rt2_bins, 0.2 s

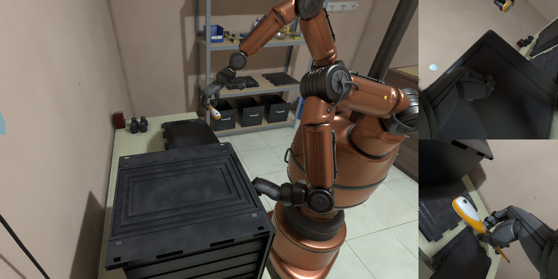R 547 -213 341, 3 -15 -99, 99 14 1, 15, tips 13 24 105, 20 52 105, 5 53 106, -9 36 47. L 518 170 211, 45 -36 -82, -63 53 -57, 0, tips 29 -54 86, 17 -36 53, 5 -33 54, -8 -32 49. Camera 776 612 788, -21 -78 -59, -97 26 1

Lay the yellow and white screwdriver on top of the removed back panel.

0 134 100 107 128 128 117 254 128 128 128 128 128 128 128 128 128 128 128 128 139 129 128 128 128 128 255 128 128 128 128 128 128 128 128 128 128 128 128
